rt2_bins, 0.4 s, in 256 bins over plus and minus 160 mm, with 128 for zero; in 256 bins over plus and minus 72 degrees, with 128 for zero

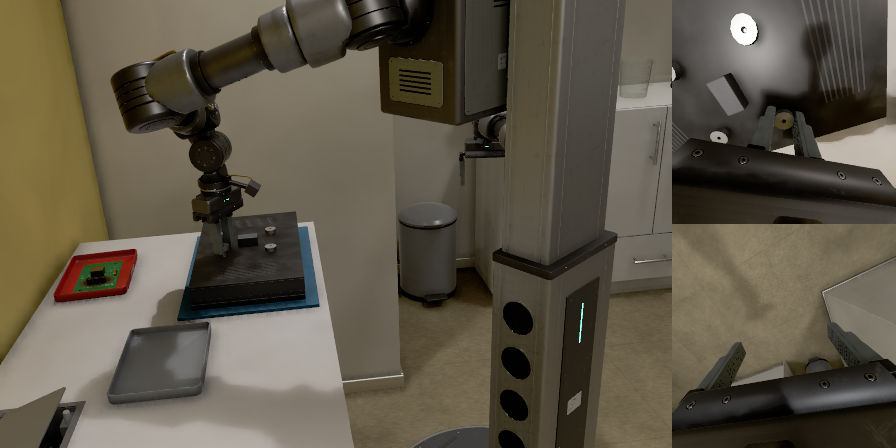R 425 -503 25, 0 0 -100, 74 68 0, 110. L 470 328 86, 0 0 -100, -35 94 0, 24. Base. Camera -702 972 645, 72 -59 -37, -65 -76 -6

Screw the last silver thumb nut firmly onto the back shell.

0 128 128 128 128 128 128 0 128 128 125 128 128 128 208 128 128 128
